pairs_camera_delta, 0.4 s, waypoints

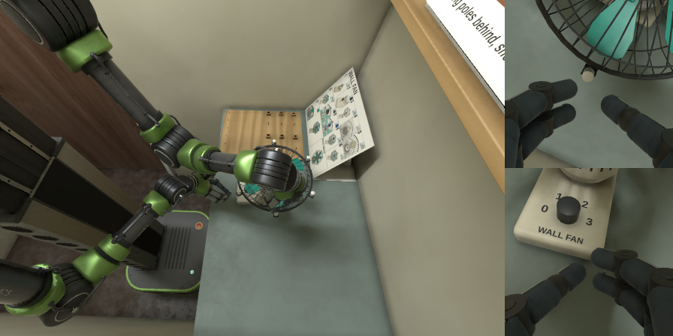R -104 97 875, 73 35 58, 24 67 -71, 4, tips 0 -11 146, 12 10 147, -12 10 147. L 86 108 675, -9 54 84, 93 -26 27, 20, tips 0 19 145, 12 -18 146, -12 -18 147. Base. Camera 877, 0 -51 -86

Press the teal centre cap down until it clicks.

R: position x=+0 y=+0 z=+0 grip=+1 thumb thumb_x=+0 thumb_y=+0 thumb_z=+0 index index_x=+0 index_y=+0 index_z=+1 middle middle_x=+0 middle_y=+0 middle_z=+0 | L: position x=-1 y=-4 z=-7 rotation rx=+0.1 ry=-0.1 rz=+0.1 grip=+1 thumb thumb_x=+0 thumb_y=+0 thumb_z=+0 index index_x=+0 index_y=+0 index_z=+0 middle middle_x=+0 middle_y=+0 middle_z=+0
